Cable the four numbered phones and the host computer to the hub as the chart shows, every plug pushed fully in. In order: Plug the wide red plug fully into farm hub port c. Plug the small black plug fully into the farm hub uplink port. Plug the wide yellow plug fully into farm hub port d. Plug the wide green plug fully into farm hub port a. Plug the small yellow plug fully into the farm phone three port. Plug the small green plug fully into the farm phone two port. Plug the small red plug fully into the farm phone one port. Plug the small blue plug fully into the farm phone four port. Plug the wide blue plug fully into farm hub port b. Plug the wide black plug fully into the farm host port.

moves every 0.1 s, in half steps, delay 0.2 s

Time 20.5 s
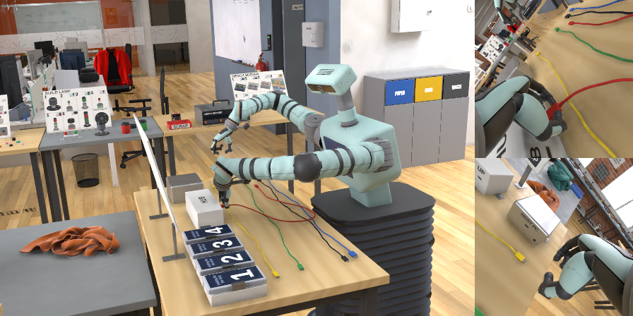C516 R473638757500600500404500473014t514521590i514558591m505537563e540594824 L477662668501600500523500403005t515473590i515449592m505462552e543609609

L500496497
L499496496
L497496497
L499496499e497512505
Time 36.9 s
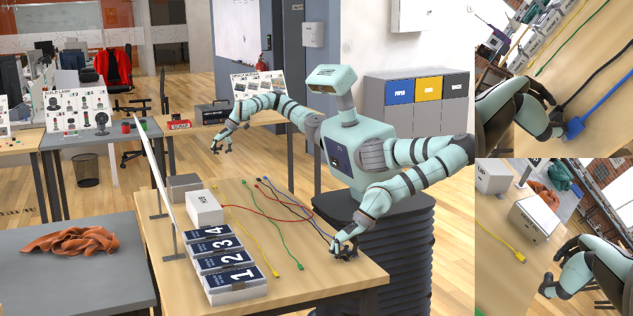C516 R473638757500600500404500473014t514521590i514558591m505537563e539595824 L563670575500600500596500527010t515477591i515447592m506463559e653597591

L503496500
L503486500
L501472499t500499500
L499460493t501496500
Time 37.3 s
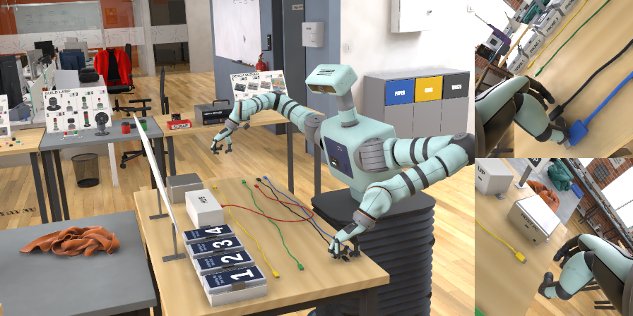C516 R473638757500600500404500473014t514521590i514558591m505537563e539595824 L563670575500600500596500527017t514483591i514443592m506464562e653597591

L499456487
L501462486t501497500
L502474487t500498500
L502486493
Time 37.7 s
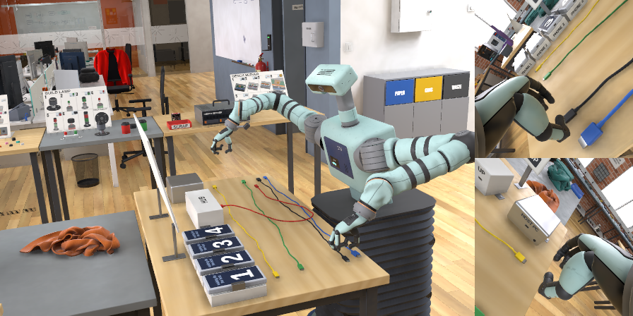C516 R473638757500600500404500473014t514521590i514558591m505537563e539595824 L563662573500600500596500527014t514480591i514443592m506464562e654596593

hold
hold
L502512509501500499500t500498500i500502500
L503526516t500498499i500503499e493504493
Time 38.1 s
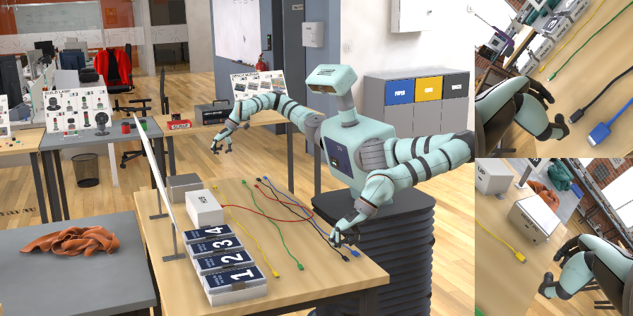C516 R473638757500600500404500473014t514521590i514558591m505537563e539595824 L563659572500600500596500527013t514479591i514443592m506464562e655595593

L503532516t500499500i500501500e492506491
L502532511t500498499i500503499e489502491
L502528509t500501500i500499500e489502491
L501524507t500501500
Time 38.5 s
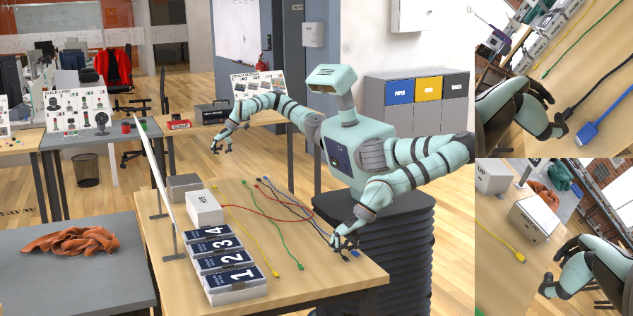C516 R473638757500600500404500473014t514521590i514558591m505537563e539595824 L563666575500600501596500527010t514477590i514445591m506464562e654596592

L501516504t500501500i500499500
L503510500
L503506500
hold
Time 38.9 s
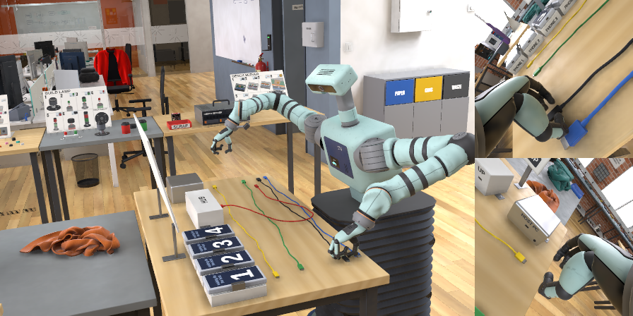C516 R473638757500600500404500473014t514521590i514558591m505537563e539595824 L563670576500600501596500527011t514477590i514444591m506464562e652596591

hold
Lt501500501
L503504497
L503502497
L504500496498500504500t501497500i500502500
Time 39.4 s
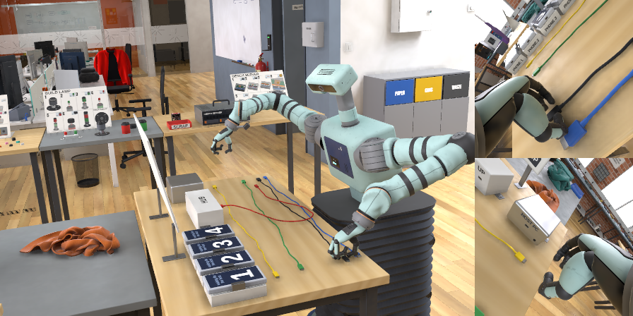C516 R473638757500600500404500473014t514521590i514558591m505537563e539595824 L563671576501600501596499527010t514477590i515444591m506464562e652596590

Lt501495500i501504501
L503500497t500495500i500504501
Li501505500
L503498500i500505500
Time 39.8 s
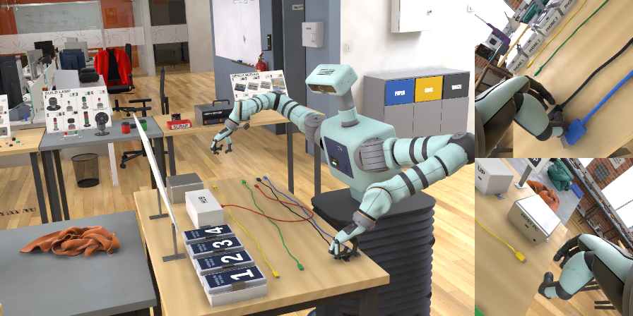C516 R473638757500600500404500473014t514521590i514558591m505537563e539595824 L563670575500600500596500527007t515475591i515446592m506464562e652596591

L503498500t500499500i501506500
Lt500502499i500502499
Lt500497497i501505496m500500498
L503500500t501492495i502508494m500500497
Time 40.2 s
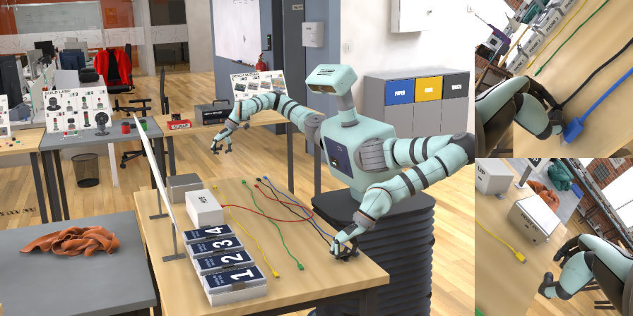C516 R473638757500600500404500473014t514521590i514558591m505537563e539595824 L563670575500600500596500527003t515472591i515451593m506464562e652596591

Lt501491495
Lt501489496i502510495m500500497
Lm500500497
hold
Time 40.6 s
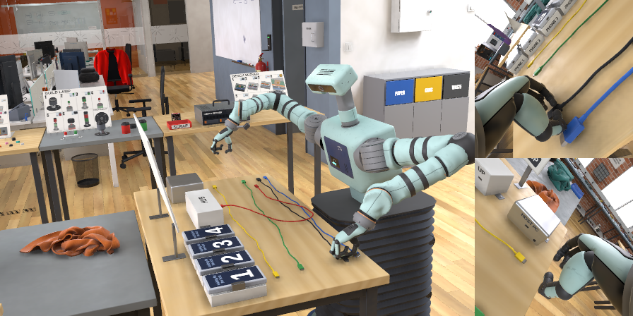C516 R473638757500600500404500473014t514521590i514558591m505537563e539595824 L563671575500600500596500527002t515472589i517451591m506463560e652596591

Lm500500497
hold
hold
L501498501m500500498
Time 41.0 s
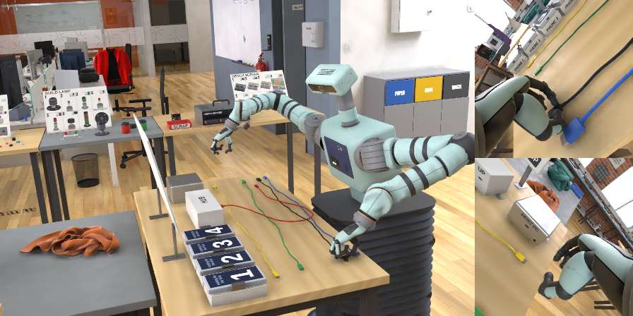C516 R473638757500600500404500473014t514521590i514558591m505537563e539595824 L563671575499600500596501527002t515472590i519452592m506463556e652596591

hold
hold
Lt502490496m500499499
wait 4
Lt502491496m500500499
Lt501496498i499505497
Lt500501500i500499500m500500501
Lm500500501
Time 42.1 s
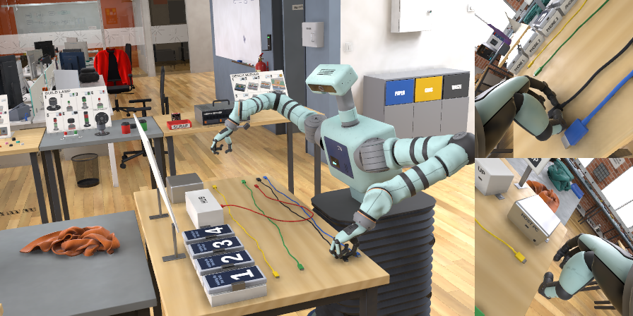C516 R473638757500600500404500473014t514521590i514558591m505537563e539595824 L563670575499600500596501527002t515472590i519452592m506462553e652596591

Lt500502500i501498500
Lt500503500i501497500
Lt500505501i500495500
Lt500505501
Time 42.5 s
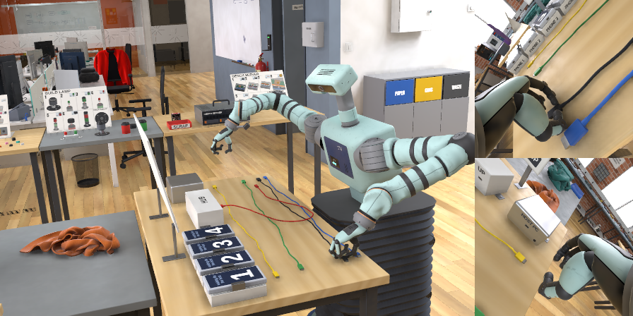C516 R473638757500600500404500473014t514521590i514558591m505537563e539595824 L563671575499600500596501527004t515473590i519450592m506462554e652596591

L503496500t500504500i500497500
hold
Lt500499500i499499500m500501502
L501500501i498499500m500501503
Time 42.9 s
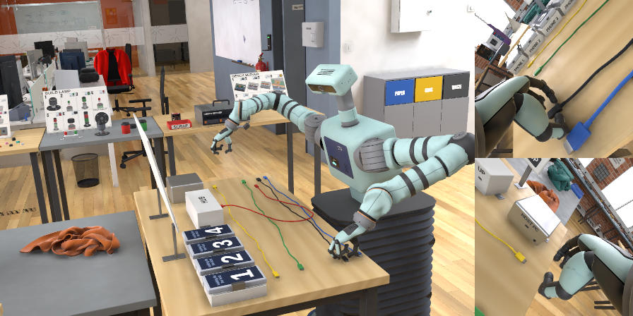C516 R473638757500600500404500473014t514521590i514558591m505537563e539595824 L563671575499600500596501527012t515478590i519445592m506462554e652596591

L500504500t500498500m500501504
L500504500i498500500m500500505
L503502500
Li498499501
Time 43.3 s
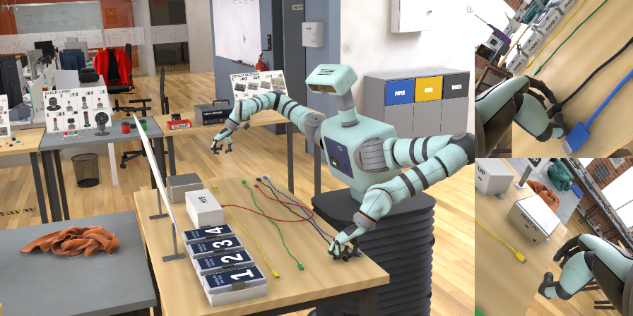C516 R473638757500600500404500473014t514521590i514558591m505537563e539595824 L563671575499600500596501527010t515477590i517445591m506464557e652596591

hold
Lt499500501
hold
Li498500501m500500502
Lt500496501i500504501
Lt500496500
Lt500496500i500504500
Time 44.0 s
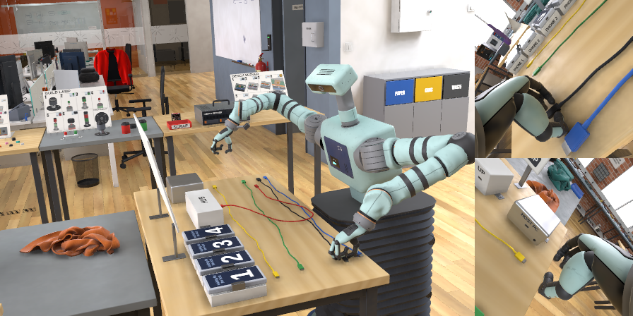C516 R473638757500600500404500473014t514521590i514558591m505537563e539595824 L563671576499600500596501527009t515476590i515446591m506463561e652596591

L501500499i500505500
Lt500498500
Lt500500499i500502499
Lt500496497i501505497m500500498
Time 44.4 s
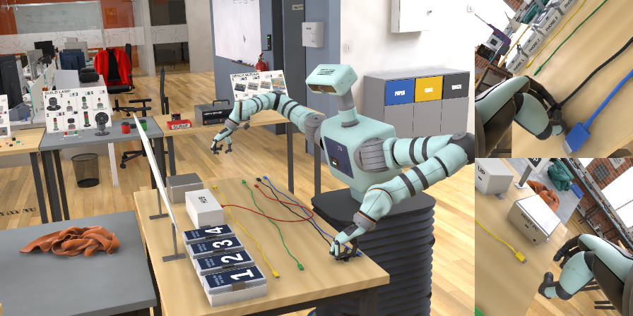C516 R473638757500600500404500473014t514521590i514558591m505537563e539595824 L563671575499600500596501527003t515473590i515450591m506463562e652596591

Lt501492495i502508495m500500497
hold
Lt501490496i502509496m500500497
Lm500500497
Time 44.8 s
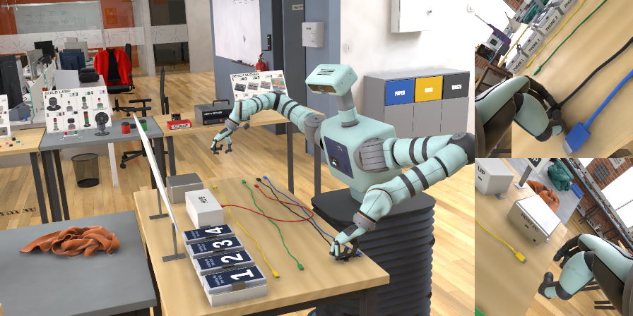C516 R473638757500600500404500473014t514521590i514558591m505537563e539595824 L563671575499600500596501527003t515472589i516451590m506463560e652596591

hold
Li500510495m500500497
L501490501t502486493i501514492
L500476500t502485492m500500498
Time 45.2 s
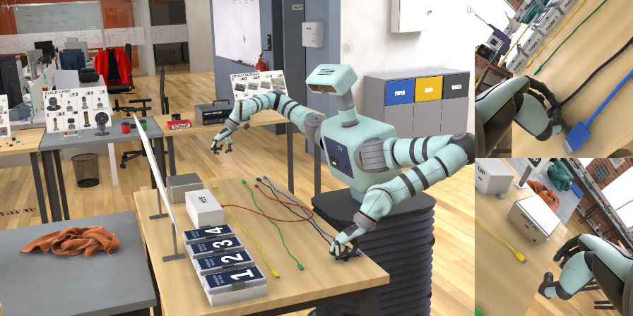C516 R473638757500600500404500473014t514521590i514558591m505537563e539595824 L563671575499600500596501527002t515472590i517451591m506463557e652596591

L492460497500504500500t502483491i503516490m500500498
L479448495500508500500
L458442489500512500500
L439442482500518500500e454506466
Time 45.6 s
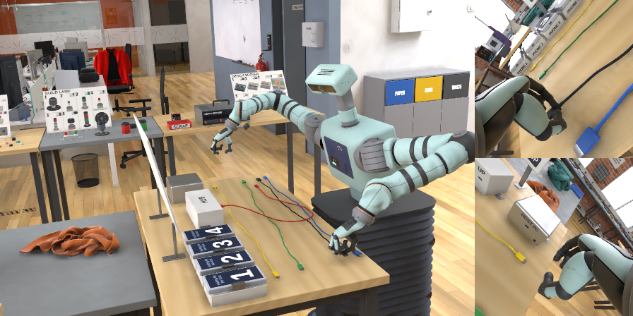C516 R473638757500600500404500473014t514521590i514558591m505537563e539595824 L562665575500600500597500525002t515472590i516451592m506463554e652595591

L423444480500522500500e439508458
L415444480499526501500
L411446491499530501500
L412452506499534501500
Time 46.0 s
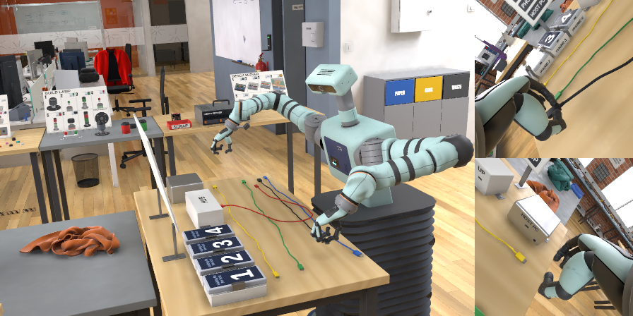C516 R473638757500600500404500473014t514521590i514558591m505537563e539595824 L547653571500600500599500510002t515472590i516451592m506463553e643596585

L420464531499534501500m500499499
L430478557499536501500
L441488575499536501500
L450494585501536501500
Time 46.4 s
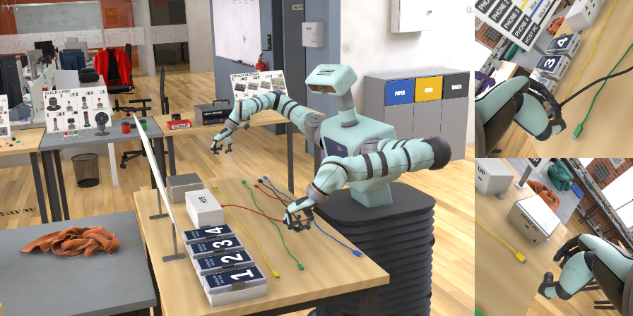C516 R473638756500600500404500473014t514521590i514558591m505537563e539595824 L528645574500600500599500484002t514472590i516451592m506463553e625594578

L457496592501538501500
L462498598500538500500
L466498603500536500500e433490503
L469498603501534501500
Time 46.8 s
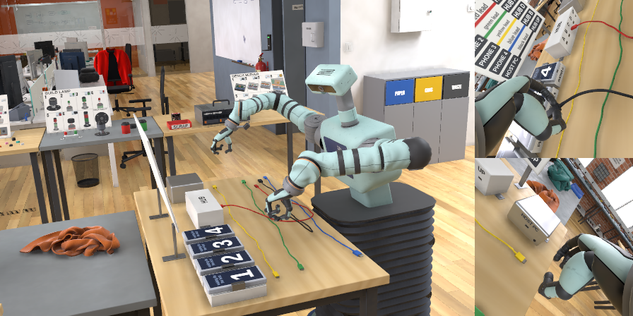C516 R473638757500600500404500473014t514521590i514558591m505537563e539595824 L517644593500600500590500457002t514472590i516451592m506462552e611593576

L472496603501534501500
L474498603500536500500
L474498603500534500500
L474498603501532501500e421494525
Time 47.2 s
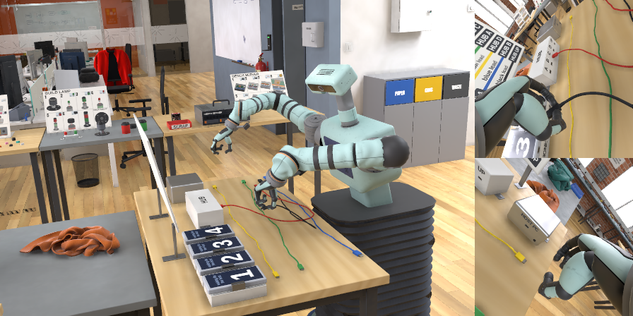C516 R473638757500600500404500473014t514521590i514558591m505537563e539595824 L509644616500600499575499434002t514472590i516451592m506462552e597592577

L473498602501530501500
L473500602503526500500
L472502603501524501500
L470504602500522500500t504484491
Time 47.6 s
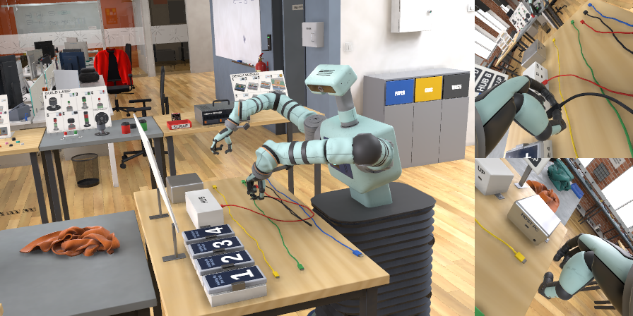C516 R473638757500600500404500473014t514521590i514558591m505537563e539595824 L503644639500600499557499418002t514472590i516451592m506462552e580590583

L470504602500520500500e419504556
L470502602501520501500e424504562
L470502599501520501500e428508567
L470504599501520501500
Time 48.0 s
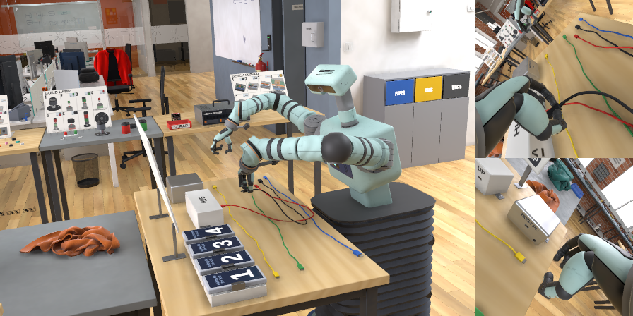C516 R473638757500600500404500473014t514521590i514558591m505537563e540595824 L496646662501600499542499409002t515472590i516451592m506462552e562591593

L466514597501520501500
L464522591501518501500
L465538566501514501500
L468552536500508503500
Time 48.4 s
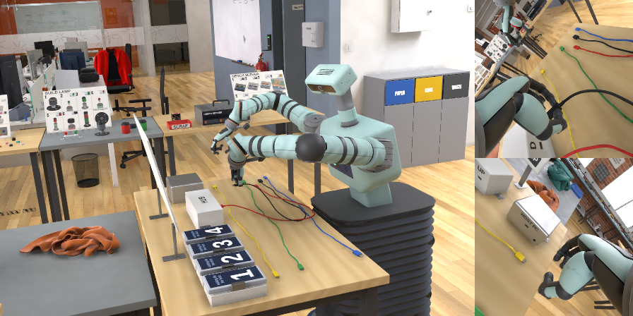C516 R473638757500600500404500473014t514521590i514558591m505537563e540595824 L488649684501600499527499404002t516472590i516451592m506462552e546594609

L475550511e480540529
L483540496e489528515
L492522494501500501500
L499508496501500501500
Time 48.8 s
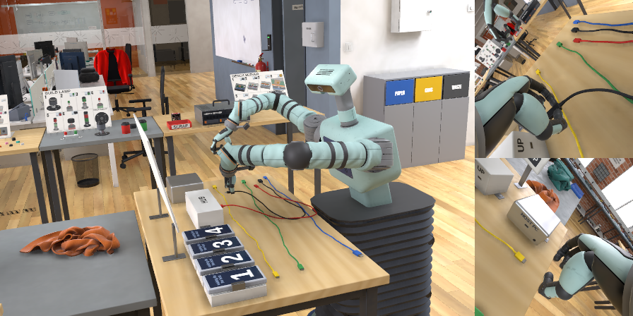C516 R473638757500600500404500473014t514521590i514558591m505537563e540595824 L481659691501600499522499402002t516472590i516451592m506462552e538603620

hold
hold
hold
hold
L504496499
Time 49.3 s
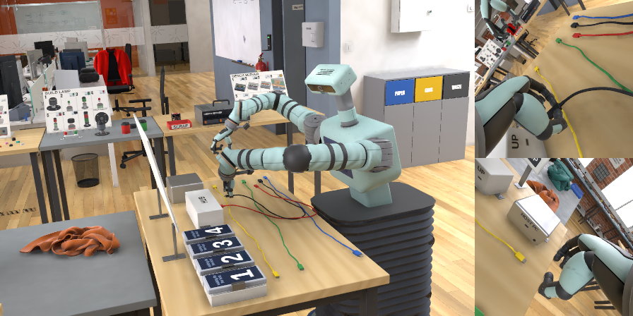C516 R473638757500600500404500473014t514521590i514558591m505537563e540595824 L480662691500600500522500402002t516472590i516451592m506462552e537605621

L506496497
hold
L503496497
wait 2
L495498497
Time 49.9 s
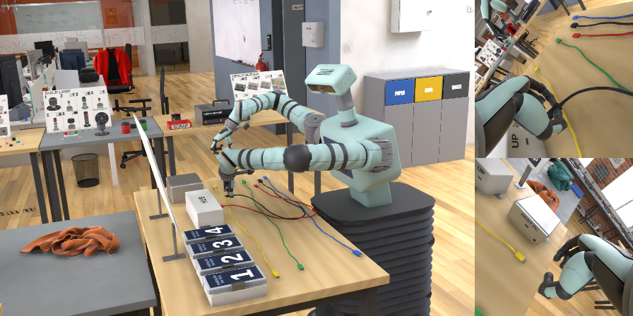C516 R473638757500600500404500473014t514521590i514558591m505537563e540595824 L481661691500600500522500402002t516472590i516451592m506462552e538605620

L483498493501502499500
L475498490
L469500490501502499500e489536523
L471500491e489538526
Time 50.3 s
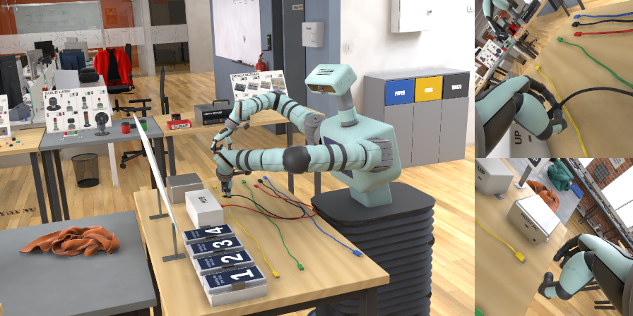C516 R473638757500600500404500473014t514521590i514558591m505537563e540595824 L478662690501600500521500402002t516472590i516451592m506462552e537607622

L475498490501500499500e491526526
L484496491e493518519
L490498495e495516515
L497498497
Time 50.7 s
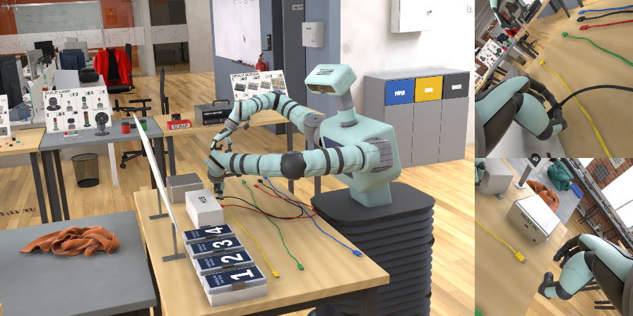C516 R473638757500600500404500473014t514521590i514558591m505537563e540594824 L471662688503600502520501402002t516472590i516451592m506462552e535613626

hold
hold
L501498499
L499498499501500501500
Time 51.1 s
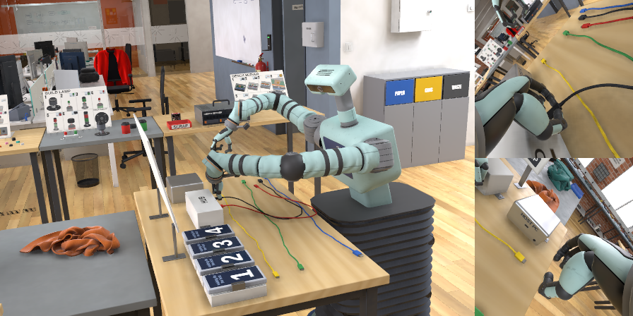C516 R473638757500600500404500473014t514521590i514558591m505537563e540595824 L470662688503600501520501402002t516472590i516451592m506462552e534614628

L499496499
L500496497t502484491i503516488
L499496496e497518511
L497496497
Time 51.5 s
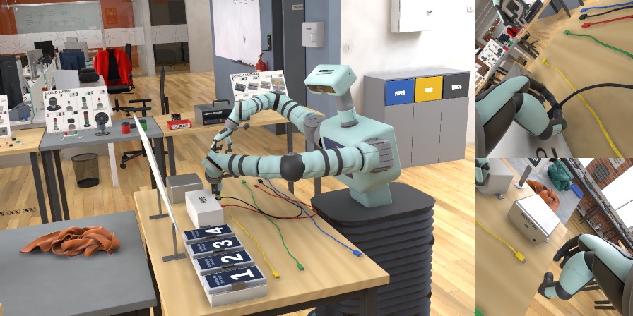C516 R473638757500600500404500473014t514521590i514558591m505537563e540595824 L469662688502600502520501402002t516472590i516451592m506462552e534615628

L497498497503500500500
L499498499
L499496496500500500500
L497496494
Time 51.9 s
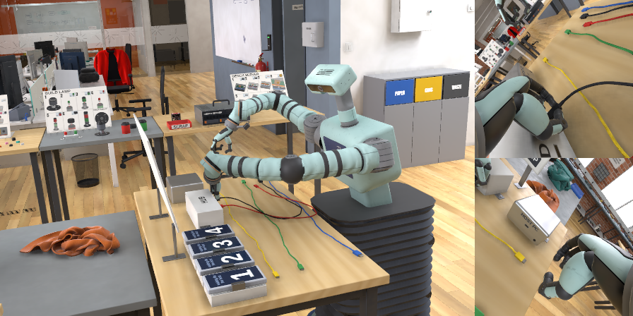C516 R473638757500600500404500473014t514521590i514558591m505537563e540595824 L468662687502600503520503402003t516472591i515452591m506462552e534617629

L496498496500504500500
L495498494500508500500
hold
Lt498485493i503515490
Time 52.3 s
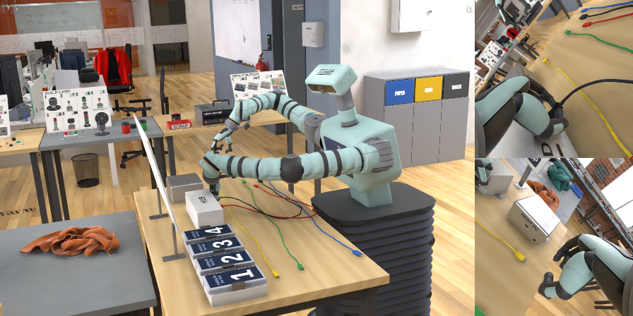C516 R474638757500600500404500473014t514521590i514558591m505537563e540595824 L467662687503600503518502402002t518472590i515452591m506462552e534617631

hold
hold
L502498496
L503498497i503516489
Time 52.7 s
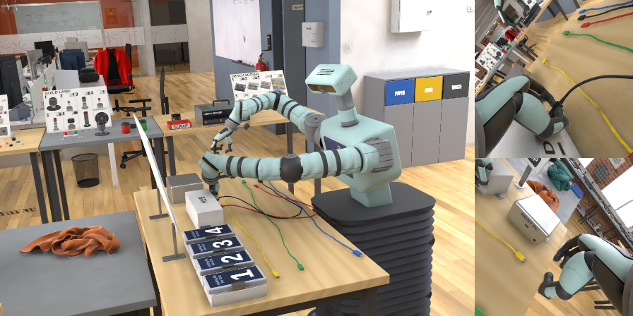C516 R473638757500600500404500473014t514521590i514558591m505537563e539595824 L467662687503600503516502401001t519471590i516452591m506462552e533618632

L507498499
L510498502
L511496503
L511494503
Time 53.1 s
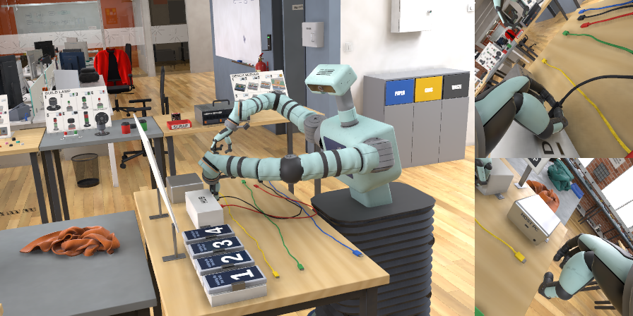C516 R473638757500600500404500473014t514521590i514558591m505537563e539595824 L468662687502600502517502401001t517471590i515452592m506462552e534617631

L511496501
L510496499
hold
Lt499486493i504517488
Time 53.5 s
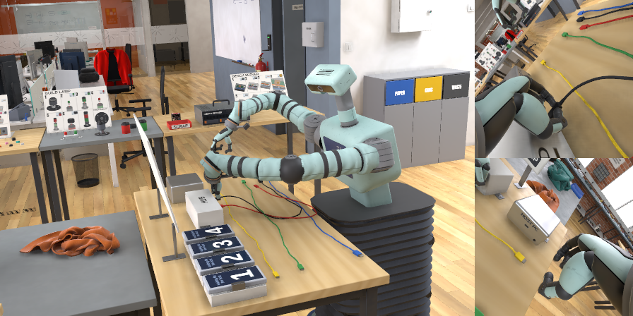C516 R473638757500600500404500473014t514521590i514558591m505537563e540595824 L469662688503600503517502401001t517471590i515452592m506462552e534617630

hold
hold
hold
L503496497504502504500
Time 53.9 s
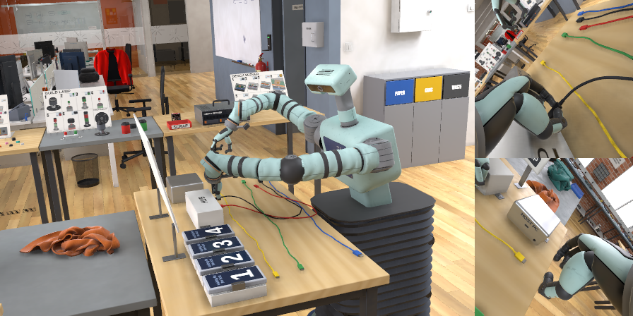C516 R473638757500600500404500473014t514521590i514558591m505537563e540595824 L469662688503600503517502401001t517471590i515452592m506462552e534617629

L503496497507504507500
L502496496509506510500
L502496496512508511500
L503496495511506509500
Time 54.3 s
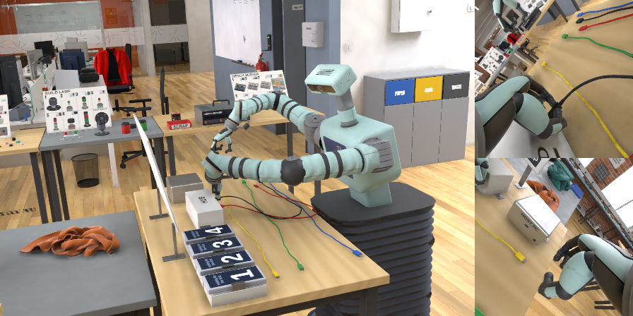C516 R473638757500600500404500473014t514521590i514558591m505537563e540595824 L469662688499600506514506401001t516471590i515452592m506462552e534618628

L503496497507504507500
L501498499
L499498499
L497496497
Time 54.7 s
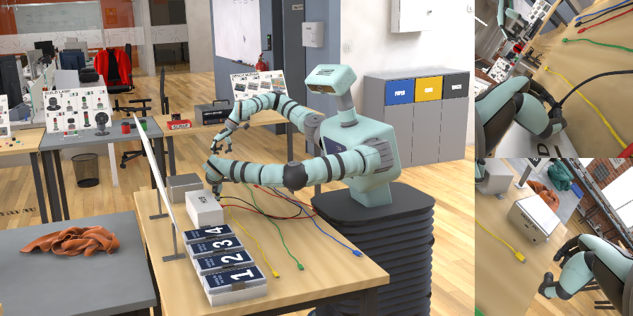C516 R473638757500600500404500473014t514521590i514558591m505537563e540595824 L469662687493599512510513401001t516471590i515452592m506462552e536621625

L497496497
L499496496t499486493i504517486
L497496494501502501500
L495496494501504501500
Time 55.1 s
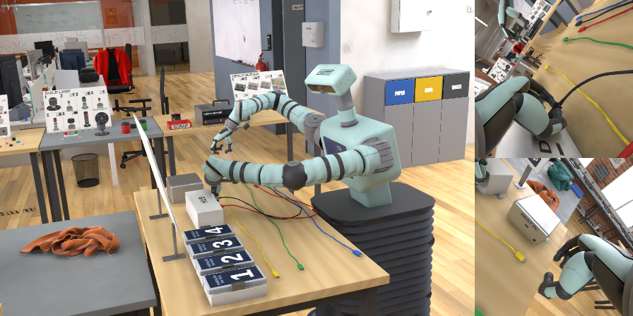C516 R473638757500600500404500473014t514521590i514558591m505537563e540595824 L468662687493599512510513401001t516471590i515452592m506462552e535621626

L495498494500506500500
hold
hold
L499498496500500500500
